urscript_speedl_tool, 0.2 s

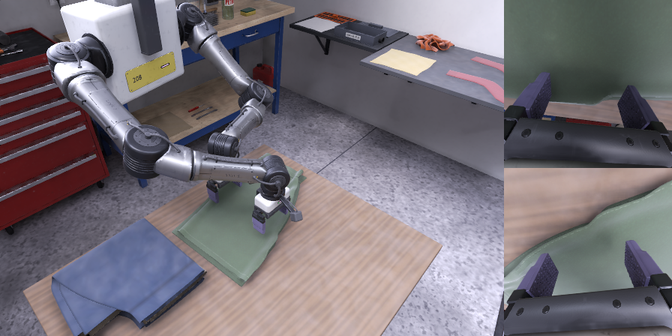R 59 768 692, 0 100 0, -68 -1 -73, 94. L -84 776 822, -1 100 0, -68 0 -74, 94. Base. Camera 822, 0 64 77, 100 0 0

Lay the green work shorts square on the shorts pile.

speedl(in_tool([-0.001, 0.000, 0.025, 0.00, 0.00, -0.02]), a=5) # right
rq_move(0) # right
speedl(in_tool([0.000, 0.000, 0.019, 0.00, 0.00, 0.00]), a=5) # left
rq_move(0) # left
set_base([0.000, 0.000, 0.00])
